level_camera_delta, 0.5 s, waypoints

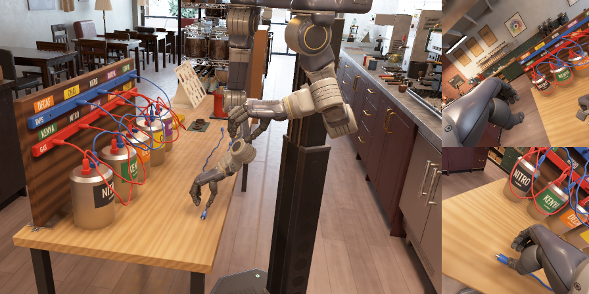R -33 677 1146, -8 99 -8, -99 -6 15, 21, tips 15 29 125, 21 65 125, 4 65 125, -12 65 122, -28 68 109. L 68 336 928, -46 88 14, 88 47 -9, 26, tips 15 -26 124, 21 -67 125, 4 -67 125, -12 -68 122, -28 -69 109. Base. Camera 734, 2 37 93, 100 -4 0

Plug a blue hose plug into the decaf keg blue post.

R505544503500501501500t500500499i500500500m500500500r500500500l500500500 L500500500500500500501t500500500i500499500m500500500r500500500l500500500
